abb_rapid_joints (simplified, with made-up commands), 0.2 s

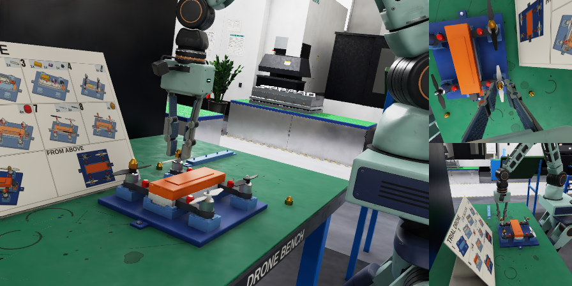R joints -29 27 -10 111 6 42 -80, 456 164 90, 1 0 -100, 99 11 1, 23. Torso joints 346. Base. Camera -10 855 287, 47 -86 -21, -85 -50 13
MoveAbsJ [-29.0,27.3,-9.6,110.6,6.2,42.2,-80.4], v10, fine, tool0;
g_MoveTo 22.8;
Set_torso [345.9];
Set_base [0.0,0.0,0.0];

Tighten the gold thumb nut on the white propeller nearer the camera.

MoveAbsJ [-25.1,27.1,-4.7,110.7,3.0,41.9,-96.2], v100, fine, tool0;
g_MoveTo 10.9;
Set_base [-0.1,-0.2,0.0];
